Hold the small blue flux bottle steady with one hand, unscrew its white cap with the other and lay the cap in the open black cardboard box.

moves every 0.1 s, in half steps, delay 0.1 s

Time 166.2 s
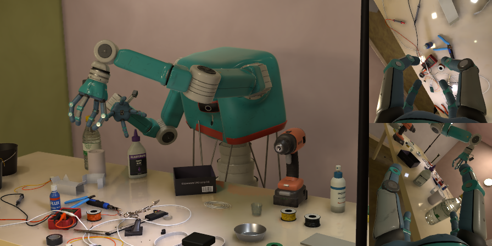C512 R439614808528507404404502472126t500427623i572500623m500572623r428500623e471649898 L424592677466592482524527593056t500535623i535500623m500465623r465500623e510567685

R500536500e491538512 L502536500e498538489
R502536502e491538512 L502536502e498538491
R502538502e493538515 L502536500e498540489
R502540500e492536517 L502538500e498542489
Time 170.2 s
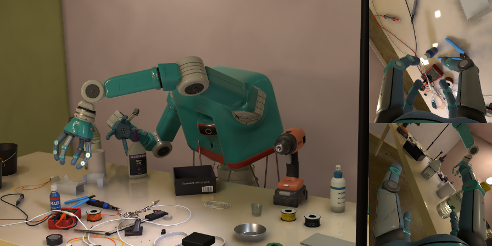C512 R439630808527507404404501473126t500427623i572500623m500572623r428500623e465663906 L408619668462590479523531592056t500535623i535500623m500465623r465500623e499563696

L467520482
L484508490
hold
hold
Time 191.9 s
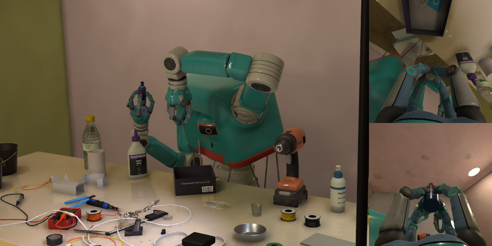C512 R455591809511410458479540411021t500484623i518500623m500519622r483500623e497676871 L494603723503596528442524422010t500510622i511500623m500487623r488500622e555557677

L536594432496518501500i465496469m499537464r536496469
L523586460i465496469m499537465r536496469
L512570484i465496469m499537465r536496469
L503538497i465496469m499537465r536496469
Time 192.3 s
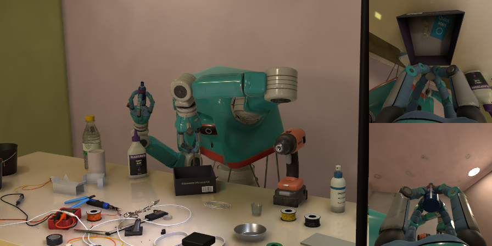C512 R455591809511410458479540411021t500484623i518500623m500519622r483500623e497676871 L500624710506596526434523428010t500510622i511500623m500487623r488500622e567567675

Li465496469m499537465r536496469
Li465496469m499537464r536496469
Li465496469m499537464r536496469
L500500500i465496469m499537464r536496469
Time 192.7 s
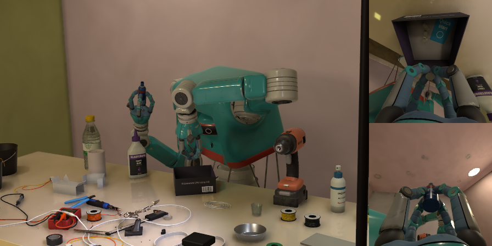C512 R455591809511410458479540411021t500484623i518500623m500519622r483500623e497676871 L500626710505597526434523428010t500510622i511500623m500487623r488500622e566567675

L500510502i465496469m499537464r536496469
L499526504i465496469m499537464r536496469
L499544506t500480487i465496469m499537465r536496469
L499558506i465496469m499537465r536496469
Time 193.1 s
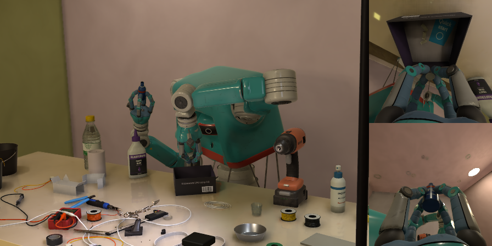C512 R455591809511410458479540411021t500484623i518500623m500519622r483500623e497676871 L500630711505597526434523428010t500510622i511500623m500487622r488500622e566567674

L499558506i465496469m499537464r536496469
L501552506i465496469m499537464r536496469
L501540504i465496469m499537464r536496469e484500498
L502530502i465496469m499537465r536496469
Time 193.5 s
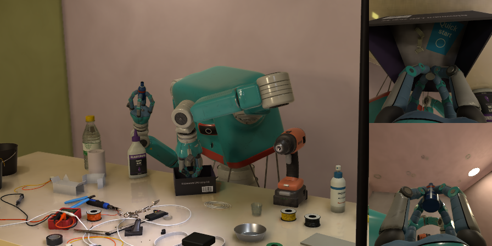C512 R455591809511410458479540411021t500484623i518500623m500519622r483500623e497676871 L500643712506597526434523428010t500511622i511500623m500487622r488500622e562569673

L500520502i465496469m499537465r536496469
L502516502i465496469m499537465r536496469
Li465496469m499537465r536496469
L502500500i465496469m499537465r536496469
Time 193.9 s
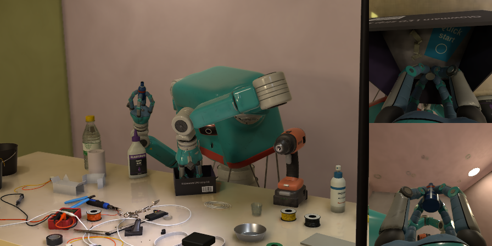C512 R455591809511410458479540411021t500484623i518500623m500519622r483500623e497676871 L500647712505597526434523428010t500511622i511500623m500487622r488500622e560569673

Li465496469m499537465r536496469
Li465496469m499537465r536496469
Lt500484491i472498479m499531476r529498479
Lt500495497i489498494m500512493r511498494
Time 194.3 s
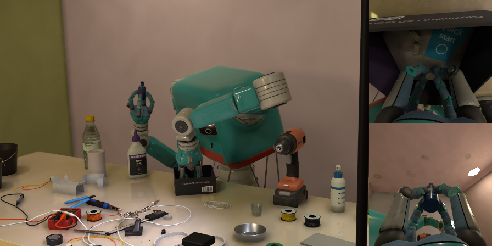C512 R455591809511410458479540411021t500484623i518500623m500519622r483500623e497676871 L500647712505597525434523428010t500511622i511500623m500487622r488500623e560570673

Lt500501500i501500500m500499500r499500500
Lt500502500i502500500m500498500r498500500
Lt500503500i503500500m500498500r497500500
Lt500504499i503500499m500497499r497500499
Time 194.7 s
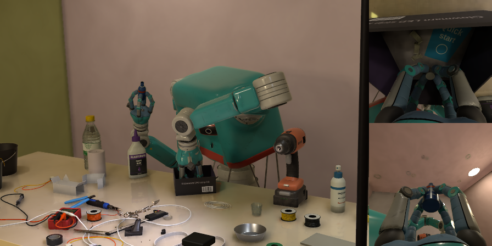C512 R455591809511410458479540411021t500484623i518500623m500519622r483500623e497676871 L500647712505597525434523428015t500513622i514500623m500484623r485500623e560570673

Lt500509500i509500500m500492500r492500500
Lm500493500r493500500
hold
Lt500504501m500498500
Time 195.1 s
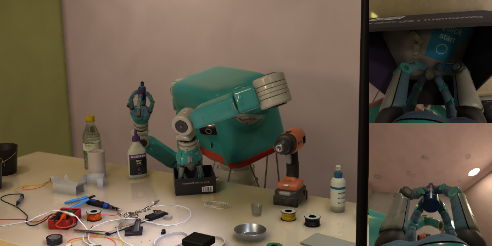C512 R455591809511410458479540411021t500484623i518500623m500519622r483500623e497676871 L500647712505597525434523428028t500520622i521500623m500478623r479500623e560570673

hold
Lt500504502
L500496500
L500486500
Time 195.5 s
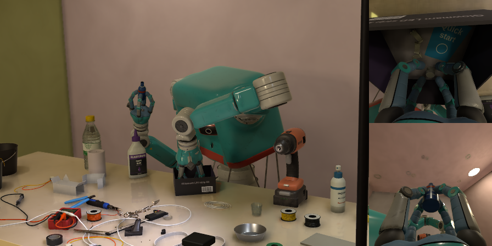C512 R455591809511410458479540411021t500484623i518500623m500519622r483500623e497676871 L500647712505597525434523428031t500522623i523500623m500477623r477500623e560569673

L500472498
L500454498t500500501
L498440498t500499499
L498424500
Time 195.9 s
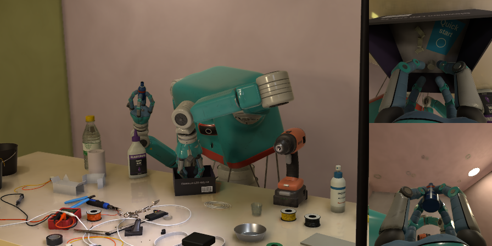C512 R455591809511410458479540411021t500484623i518500623m500519622r483500623e497676871 L500638712505597525434522428033t500524624i523500623m500477623r477500623e563568674

L495412505t500499499
L487398520502504502500
L479390536503506505500
L473394555505512507500e463462510
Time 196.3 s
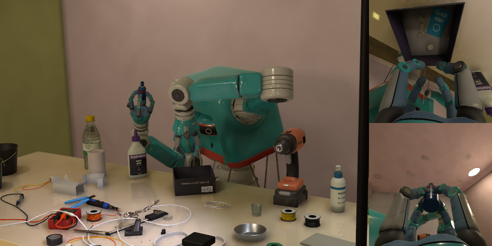C512 R455591809511410458479540411021t500484623i518500623m500519622r483500623e497676871 L497618716504596526432522430032t500523623i523500623m500477623r477500623e562564675

L467404572506518510500
L462414586506520512500
L458424595508520512500
L457430599508520512500
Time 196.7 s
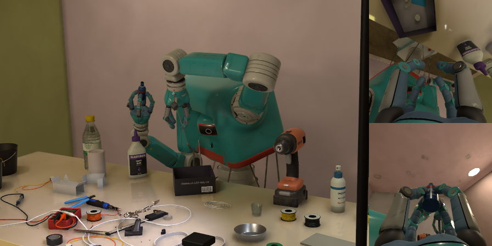C512 R455591809511410458479540411021t500484623i518500623m500519622r483500623e497676871 L488599733500595530422519441032t500523623i523500623m500477623r477500623e549555678

L457432599507520514500e430450535
L457432599507522514500
L457432599507522514500
L454434600507520516500
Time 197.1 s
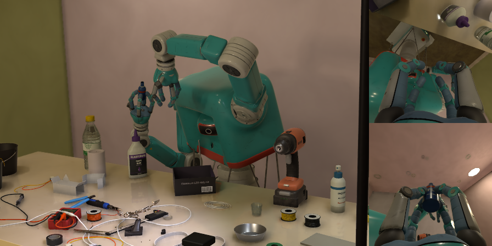C512 R455591809511410458479540411021t500484623i518500623m500519622r483500623e497676871 L478585755496594535412513455032t500523623i523500623m500477623r477500623e533544687

L454434600505520515500
L456440603505520515500e435462567
L453452606505520515500e438466572
L452466610505518515500e435474575
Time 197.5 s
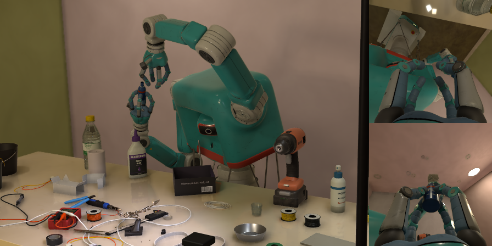C512 R455591809511410458479540411021t500484623i518500623m500519622r483500623e497676871 L469574774492592538406505467032t500523623i523500623m500477623r477500623e522538698

L450480612505516513500e435484577
L459494591504510509500
L470500567503506507500
L486500536
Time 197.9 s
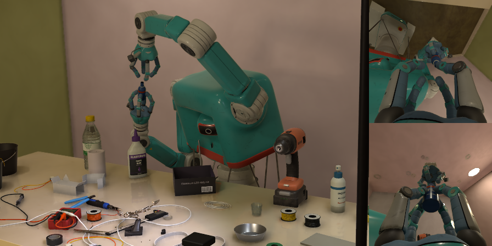C512 R455591809511410458479540411021t500484623i518500623m500519622r483500623e497676871 L459571795489590541403498477032t500523623i523500623m500477623r477500623e508534714

hold
hold
hold
hold
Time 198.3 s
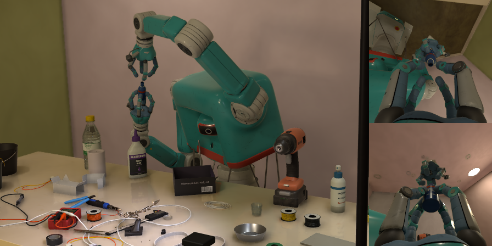C512 R455591809511410458479540411021t500484623i518500623m500519622r483500623e496676871 L458571798488590542403497478032t500523623i523500623m500477623r477500623e506534718

hold
L501508506t500495500i495500500m500504500r505500500
L499518512
L496526516t500495500i495500500m500504500
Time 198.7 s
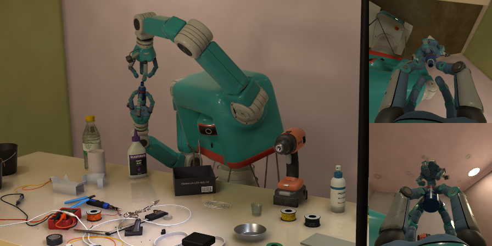C512 R455591809511410458479540411021t500484623i518500623m500519622r483500623e496676871 L458572799488590542403497478029t500521623i521500623m500479623r479500623e506534718

L496528516t500495500i495500500m500505500r505500500
L497524514t500495500i495500500r505500500
L500516510t500495500i495500500m500505500r505500500
Lt500495500i494500500m500505500r505500500
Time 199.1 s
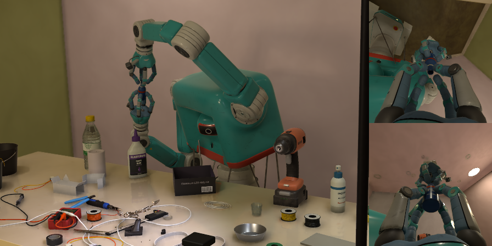C512 R455591809511410458479540411021t500484623i518500623m500519622r483500623e496676871 L457579802488590542403497478016t500514623i515500623m500484623r485500623e503535719

L502500502t500495500i494500500m500505500r505500500
Lt500501500i494500500m500505500r505500500
Lt500501500i499500499m500505500r505500500
Lm500505500
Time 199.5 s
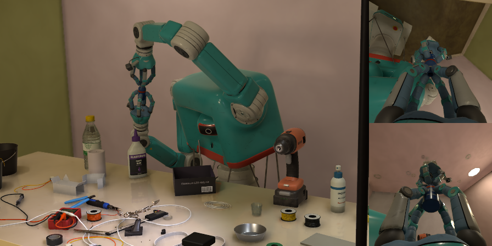C512 R455591809511410458479540411021t500484623i518500623m500519622r483500623e497676871 L457579802488590542403497478011t500513624i512500625m500489623r489500624e503535719

Lr501500500
Lt500494497i489500495m500507496r508500495
Lt500490495i483500492m500512492r513500492
Lt500489494i482500491m500513491r515500491
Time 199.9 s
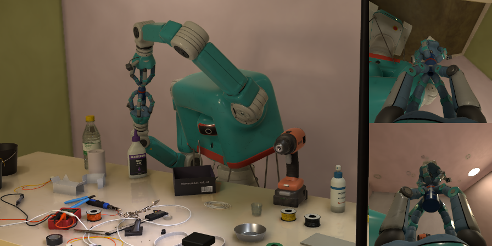C512 R455591809511410458479540411021t500484623i518500623m500519622r483500623e497676871 L457579803488590542403497478008t500513623i512500623m500491623r491500623e503535719

Lr514500492
Lm500511493
Lm500511494
hold
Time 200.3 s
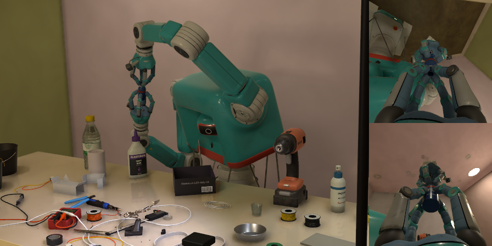C512 R455591809511410458479540411021t500484623i518500623m500519622r483500623e496676871 L457579803488590542403497478007t500512623i511500624m500492622r491500623e503535719

hold
hold
Rt500518490i473500484m500476486r526500484
Rt500502497i491500494m500493495r509500494
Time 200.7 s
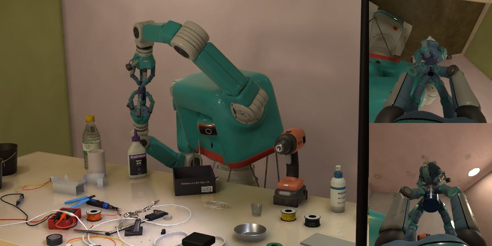C512 R455591809511410458479540411021t500484623i518500623m500519622r483500623e496676871 L457579803488590542403497478007t500512623i511500624m500492622r491500623e503535719

Rt500482500i515500500m500515500r484500500
Rt500476500i525500500m500525501r474500500
Rt500473500i528500500m500527501r471500500
Rt500485500i518500500m500517501r482500500
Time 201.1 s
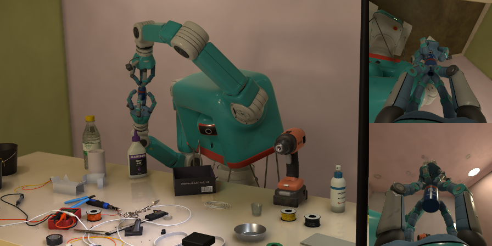C512 R455591809511410458479540411053t500466623i532500623m500533623r468500624e496676871 L457579803488590542403497478007t500512623i511500624m500492622r491500623e503535719

Rt500494500i507500500m500507500r493500500 Li483501491r513501493
Ri501500500m500501500r499500500
hold
hold
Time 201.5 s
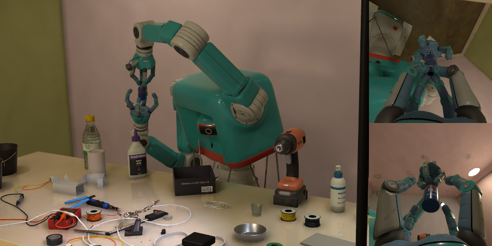C512 R455591809511410458479540411074t500456623i544500623m500544623r456500623e496676871 L457579803488590542403497478007t500512623i511500624m500492622r491500623e503535719

R500502502 L503490497i482501490m500510494r513501493
R498514508 L504478491
R499526514 L504464482500498500500
R497540520 L506452473498494498500
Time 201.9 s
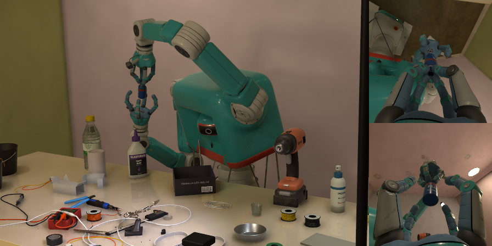C512 R455594810511410458479540411074t500456623i544500623m500544623r456500623e499676873 L457575800488590542403497477007t500512623i511500624m500492622r491500623e504535718

R495544521 L502454455497488495500t500488494i481501489m500512493r515501491
R496540519 L491470430497480493500t500487493i479501487m500514492r517501490
R497528514 L482494408496468489500t500486492i477501486m500516490r518501488
L474512391493454484500i477501485r518501488e532502460
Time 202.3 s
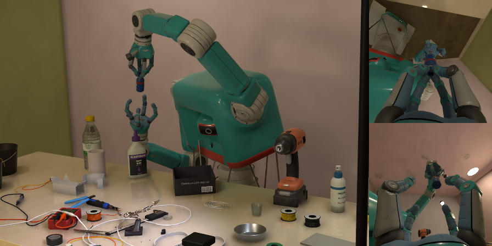C512 R454602814511410458479540411074t500456623i544500623m500544623r456500623e502675876 L456569789487591539406501466006t500512623i511500624m500492622r491500623e508534715

L469522384491444484500i477501486r518501489
L468524380493440484500i477501486m501515491r517501490
L469526378493440486500t500488493i479502488m501512493r514502492
L469526378492440488500t500490494i482502490m501509495r511502494
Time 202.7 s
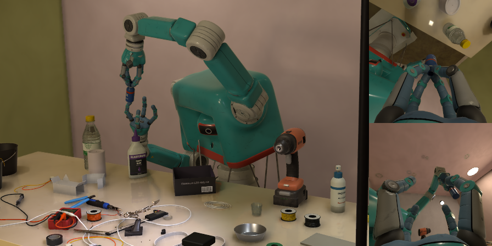C512 R454603815511410458479540411074t500456623i544500623m500544623r456500623e503675876 L448575760484595527432509427006t500512623i511500624m500492622r492500623e516536704

L468526380494440490500t500488493i480502488m501511494r513502492
L468526380496440491500t500490494i481502489m501509495r511502493
L468526380495440493500i481502489m501509495r512502494e509508486
R502498502 L468524380495438495500i481502489m501510495r512502494
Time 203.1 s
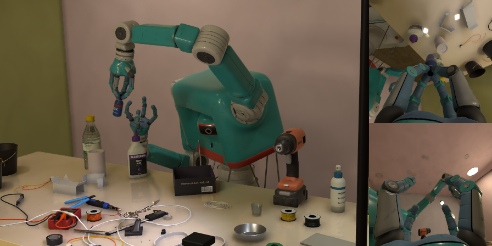C512 R454603815511410458479540411074t500456623i544500623m500544623r456500623e503675876 L442581736482597517466510406006t500512623i511500624m500492622r491500623e518538700

L468524380495438497500t500489494i480502488m501511494r513502493
L468526380494438499500t500488494i479502487m501513493r515502491
L466530381496438501500t500487493i477502485m501515491r517502489
L463534385497440503500t500486492i476502484m501515490r518502488
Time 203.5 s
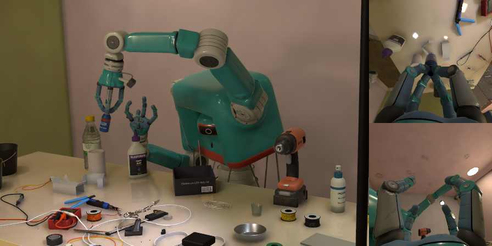C512 R454603815511410458479540411074t500456623i544500623m500544623r456500623e503676877 L434588707479598503518506402006t500512623i511500624m500492623r492500623e518542697

L460542386497440503500i476502485m501515491r517502490
L457550394497440505500i476502484m501514491r517502490
L452562405496446507500i476502484m501514492r516502490
L447576420496458507500i476502484m501514492r516502490
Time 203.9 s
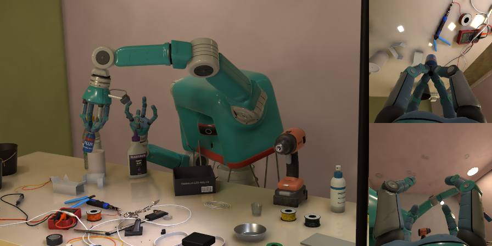C512 R454603815511410458479540411074t500456623i544500623m500544623r456500623e503675877 L425600683477597491558506418006t500512623i511500624m500492622r492500623e509549696

L443586438499472504500i476502484m501514492r516502490
L444590456i476502484m501514491r516502490
L451584470500496502500i476502484m501514491r516503490
L462574479i476502484m501514491r516503490
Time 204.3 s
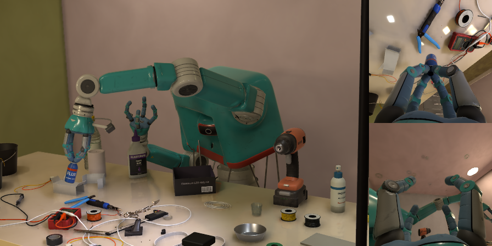C512 R454603815511410458479540411074t500456623i544500623m500544623r456500623e503676877 L413619672477596488568507427006t500512623i511500624m500492622r492500623e495565699

L473562485i476503484m501514492r516503490
L482550490i476503484m501514492r516503490
L489536495i476503484m501514492r516503490
L494526499i476503484m501514492r516503490
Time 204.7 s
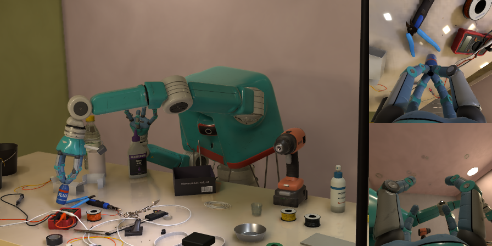C512 R454603815511410458479540411074t500456623i544500623m500544623r456500623e503676877 L409631670476596487568507427006t500512623i511500624m500492622r492500623e490574701

L498516498i476503483m501514491r516503490
L500506500i475503483m501514491r516503490
Li476503484m501514492r516503490
Li476503484m501513492r516503490
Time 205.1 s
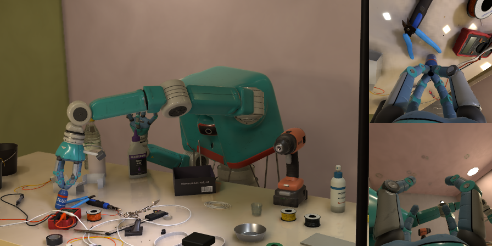C512 R454603815511410458479540411074t500456623i544500623m500544623r456500623e503675877 L408634670476596487568507427006t500512623i511500623m500492622r492500623e489578702

Li476503484m501513492r516503490
Li476503484m501513492r516503490
Li476503483m501513492r516503490
Li476503483m501513492r516503490
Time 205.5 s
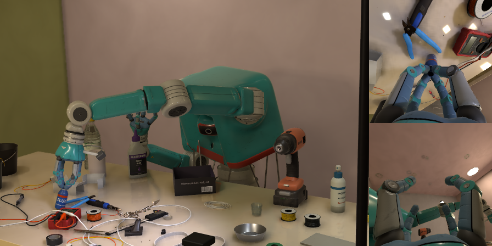C512 R454603815511410458479540411074t500456623i544500623m500544623r456500623e503675877 L408634670476596487568507427006t500512623i511500623m500492622r492500623e489578702

Lt500488493i479502487m501511494r514502492
L500502500t500495497i491501495m501505497r506501497
L498502500t500501500i501500500m500499500r499500500
L498502500t500502500i502500500m500498500r498500500
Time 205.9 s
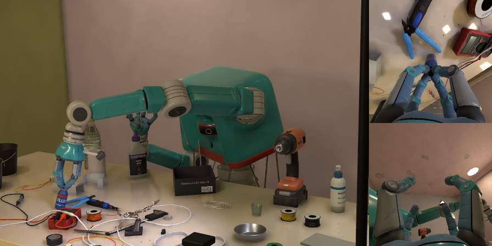C512 R454603815511410458479539411074t500456623i544500623m500544623r456500623e503675877 L408634669476596487568507427007t500512623i511500624m500492622r491500623e488578702

L498502498t500503500i503500500m500497500r497500500
L498500498t500504500i503500500m500496500r496500500
L498498500t500511500i511500500m500488500r487500500
L498496500t500518500i518500500m500480501r480500500
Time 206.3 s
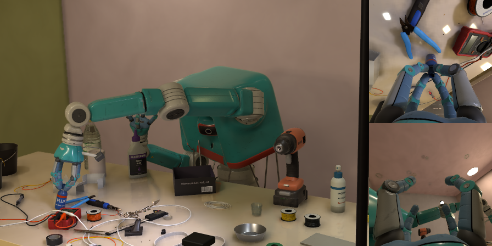C512 R454603815511410458479540411074t500456623i544500623m500544623r456500623e503676877 L407634669476596487568507427015t500516623i514500624m500488622r488500623e487580703

L498496498t500522500i524500500m500474501r475500500
L500488500t500515500
L503478503
L507464504497500503500
